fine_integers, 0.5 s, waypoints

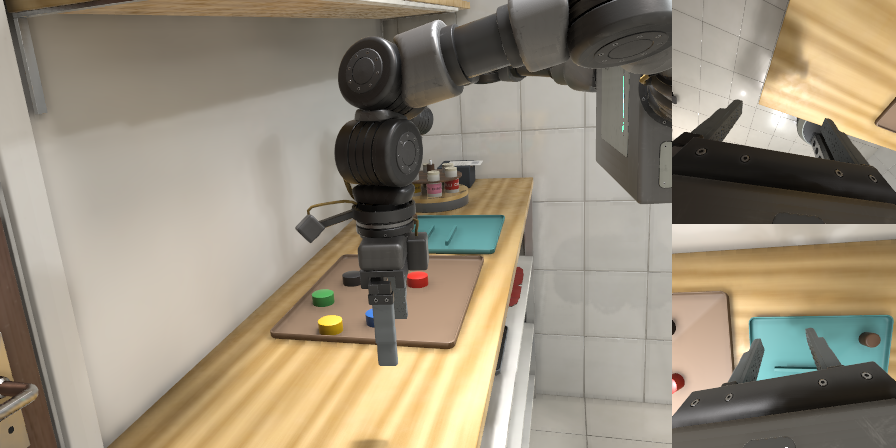R 588 -360 117, 34 2 -94, 6 -100 0, 59. L 480 540 182, 0 0 -100, 0 -100 0, 110. Base. Camera 382 1220 504, 21 -94 -27, -98 -19 -10
58807,-36044,11731,-30830,-1004,-5404,5935,47974,54036,18152,-31413,-2,5,11000,0,0,0

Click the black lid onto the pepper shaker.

61238,-23540,9626,-30531,-2865,-5361,5935,47983,54049,18149,-31418,-1,4,11000,-3,0,-6
